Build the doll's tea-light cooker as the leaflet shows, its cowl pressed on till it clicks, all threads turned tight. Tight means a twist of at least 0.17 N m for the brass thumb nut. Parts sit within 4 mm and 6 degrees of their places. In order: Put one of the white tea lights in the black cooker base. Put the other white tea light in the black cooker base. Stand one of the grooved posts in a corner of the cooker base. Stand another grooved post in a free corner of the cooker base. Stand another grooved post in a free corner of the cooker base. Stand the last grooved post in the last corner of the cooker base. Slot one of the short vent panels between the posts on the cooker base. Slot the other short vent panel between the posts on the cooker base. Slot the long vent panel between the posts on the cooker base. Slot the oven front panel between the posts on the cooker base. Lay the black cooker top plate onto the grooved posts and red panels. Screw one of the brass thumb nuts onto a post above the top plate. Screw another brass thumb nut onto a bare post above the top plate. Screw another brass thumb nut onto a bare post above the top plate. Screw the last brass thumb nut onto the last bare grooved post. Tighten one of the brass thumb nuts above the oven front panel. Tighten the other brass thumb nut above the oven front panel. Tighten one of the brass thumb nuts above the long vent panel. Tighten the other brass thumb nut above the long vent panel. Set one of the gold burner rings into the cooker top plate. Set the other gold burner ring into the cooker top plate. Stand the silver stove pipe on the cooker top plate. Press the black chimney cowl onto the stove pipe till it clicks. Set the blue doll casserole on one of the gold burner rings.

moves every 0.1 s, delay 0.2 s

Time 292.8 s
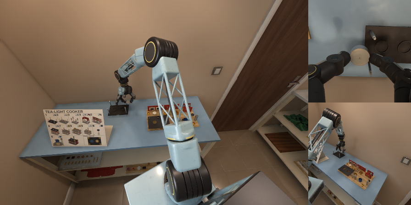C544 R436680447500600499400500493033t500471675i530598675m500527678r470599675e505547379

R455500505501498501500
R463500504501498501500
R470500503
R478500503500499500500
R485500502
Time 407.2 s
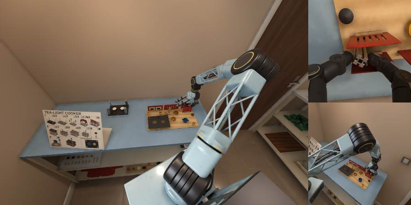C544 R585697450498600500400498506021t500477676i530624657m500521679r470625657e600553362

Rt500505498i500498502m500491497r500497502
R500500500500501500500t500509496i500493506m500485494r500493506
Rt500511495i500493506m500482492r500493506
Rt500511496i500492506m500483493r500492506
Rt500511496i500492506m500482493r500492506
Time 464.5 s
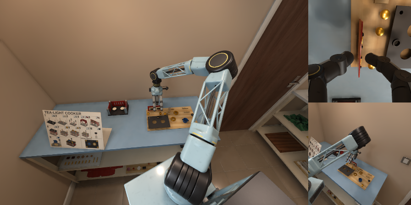C544 R507684449500600494510494401020t500477676i530624657m500520678r470624657e580563382

hold
hold
hold
R500508499
R501516499
R501522499501499500500e502512506
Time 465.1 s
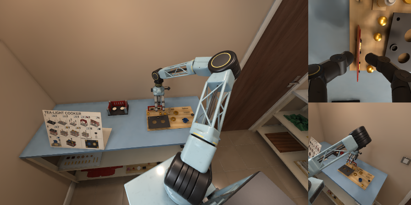C544 R510684449500600494509494401020t500477676i530624657m500520678r470624657e582562380

R500522500e502512506
R500518499e500510506
R500512500e499506504
R500506499e500503502
hold
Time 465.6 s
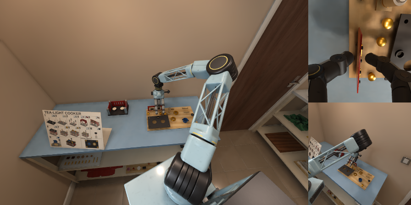C544 R510693449500600494510494401020t500477676i530624657m500520678r470624657e583567383

R499500500
hold
hold
hold
Rt500503500m500497500
Rt500504500m500496500
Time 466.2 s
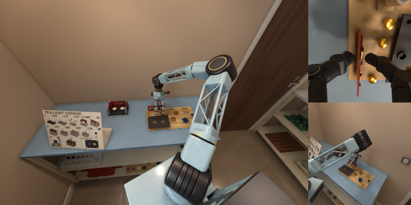C544 R510695449500600494510494401020t500477676i530624657m500520678r470624657e583568384

Rt500504500m500496500
Rt500504500m500496500
Rt500504500m500496500
Rt500504500m500496500
Rt500504500m500496500
Rt500504500m500496500
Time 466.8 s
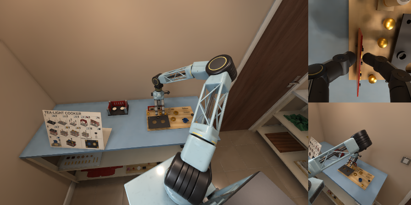C544 R510695449500600494510494401011t500482676i530624657m500516678r470624657e583568384

Rt500504500m500496500
Rt500504500m500495500
Rt500501500m500497499
Rt500505497i500497503m500490495r500496504
Rt500510495i500494505m500483491r500493506
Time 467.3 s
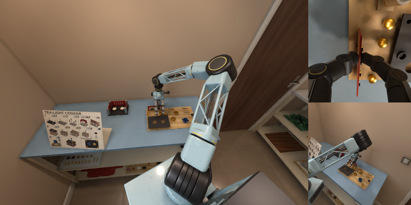C544 R510695449500600494510494401000t500487676i530624657m500510679r470624657e583568384

Rt500512494i500493506m500481490r500493506
Rt500512495i500492506r500492506
Ri500492506m500482491r500492506
R500498500i500492505r500492506
R500491500i500492505r500492505
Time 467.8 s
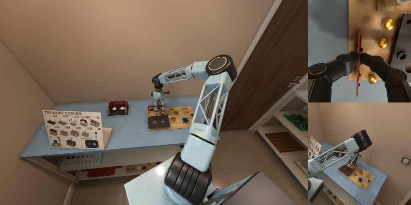C544 R510695449500600494510494401000t500488675i530616664m500509677r470615665e583568384

R499483500i500492505r500492505
R496473499i500492505r500493504
R491465498i500492504r500493504
R479461497i500492504e490483494
R468463496i500494503r500496502e484486498
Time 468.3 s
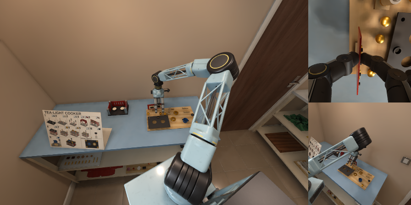C544 R509687448500600495510495401000t500488675i530604671m500509677r470604672e582564382

R457471496e476489504
R451478495500501500500i500496502r500497501e470492508
R446485494e467497511
R446491494r500497501e466501513
R446495494
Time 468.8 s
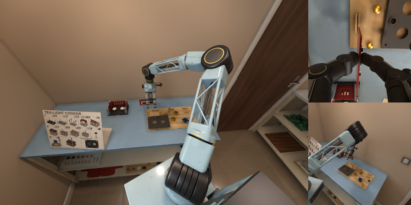C544 R489671446500600495509495401000t500488675i530596675m500509677r470598675e573557382

R446497494
R445499493
R445499493e463509513
R445500493
R446500494
